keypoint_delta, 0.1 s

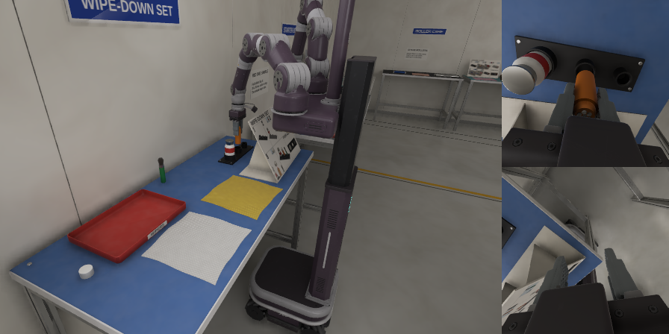R 245 338 1606, 0 100 0, 87 0 49, 53. L -58 484 1408, -1 100 1, 42 0 91, 31. Base. Camera 608, 1 44 90, 100 -2 0

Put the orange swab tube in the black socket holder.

R500500500 L500512500488500474513500529 B500500500
